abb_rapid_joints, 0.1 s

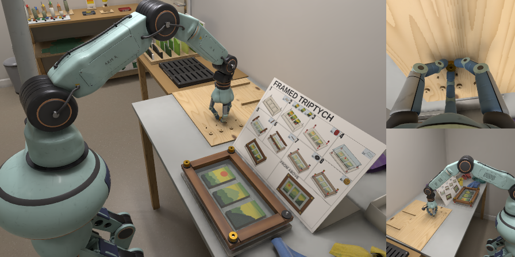R joints -12 52 73 -2 48 57, 586 127 823, 0 0 -100, 72 -69 0, 17, tips 0 -15 147, 14 8 147, -16 9 147. Torso joints 275. Base. Camera 63 -712 1478, 34 73 -59, 91 -42 -1
MoveAbsJ [-11.7,51.7,72.6,-2.2,47.7,57.0], vmax, fine, tool0;
g_MoveTo 17.3;
Set_thumb [0.0,-14.8,147.0];
Set_index [14.5,8.4,147.1];
Set_middle [-16.0,9.2,146.6];
Set_torso [275.2];
Set_base [0.0,0.0,0.0];

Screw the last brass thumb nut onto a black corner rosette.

MoveAbsJ [-11.7,51.8,72.6,-2.2,47.8,57.0], vmax, fine, tool0;
g_MoveTo 0.2;
Set_thumb [0.0,-1.8,140.0];
Set_index [-2.5,-1.6,137.1];
Set_middle [1.0,-0.8,137.6];
Set_base [0.1,0.0,0.0];
